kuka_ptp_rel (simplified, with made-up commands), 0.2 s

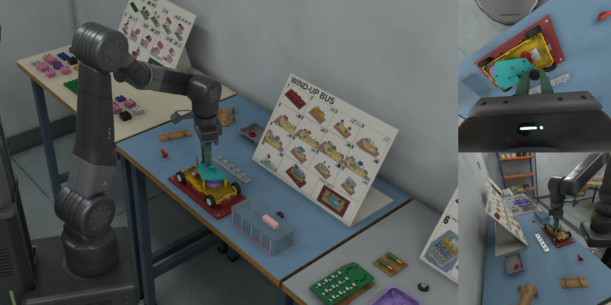R joints -37 22 97 0 61 34, 421 192 895, 0 0 -100, -5 100 0, 21. Torso joints 337. Base. Camera 130 -1336 1980, 19 80 -57, 97 -23 0

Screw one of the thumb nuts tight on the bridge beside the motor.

PTP_REL {A1 -0.06, A2 -0.09, A3 0.12, A4 0.04, A5 -0.03, A6 10.18}
GRIP(35.7)
